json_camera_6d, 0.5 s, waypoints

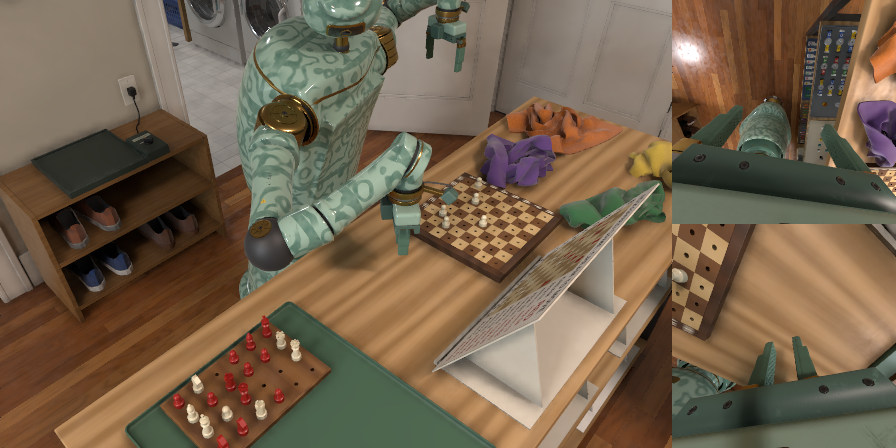R 135 40 1139, 3 77 64, 3 64 -77, 24. L 314 -477 1630, 3 77 63, 56 51 -65, 110. Base. Camera 1630, -3 -77 -64
{"right": {"position": [0.135, 0.040, 1.139], "rotation": [0.999, -0.045, 0.004, 0.032, 0.640, -0.768], "gripper": 0.024}, "left": {"position": [0.314, -0.477, 1.630], "rotation": [0.829, -0.375, 0.416, 0.559, 0.512, -0.652], "gripper": 0.110}, "base": [0.000, 0.000, 0.000]}

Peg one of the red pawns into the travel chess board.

{"right": {"position": [-0.019, 0.118, 1.039], "rotation": [0.999, -0.042, 0.010, 0.035, 0.642, -0.766], "gripper": 0.024}, "left": {"position": [0.314, -0.477, 1.630], "rotation": [0.829, -0.376, 0.415, 0.559, 0.513, -0.652], "gripper": 0.110}, "base": [0.000, 0.000, 0.000]}
